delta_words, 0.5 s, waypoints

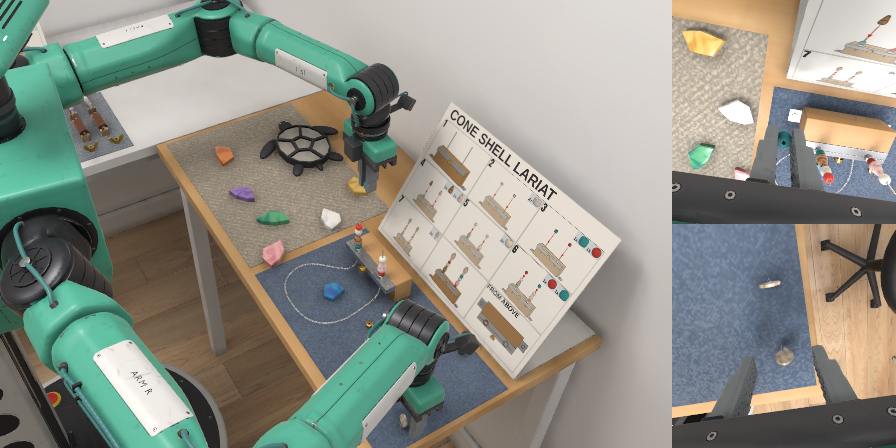R 114 983 582, 0 100 -1, 51 -1 -86, 54. L 67 880 1014, 1 100 0, 51 0 -86, 13. Base. Camera 1025, 1 70 72, 100 -1 0

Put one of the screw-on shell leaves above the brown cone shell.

R right 0 tipaway 0 L right 7 up 11 near 115 cw 1 close 13 B500500500
